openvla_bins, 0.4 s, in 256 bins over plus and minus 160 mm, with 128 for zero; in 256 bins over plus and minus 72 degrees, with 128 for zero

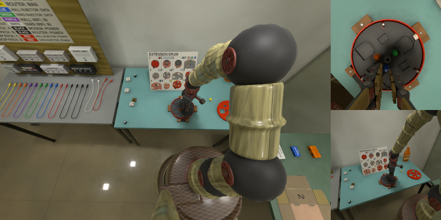R 140 -15 906, 0 45 89, 59 -72 37, 14. Base. Camera 860, 0 -45 -89

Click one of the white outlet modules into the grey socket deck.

80 112 111 128 132 136 88 128 128 128
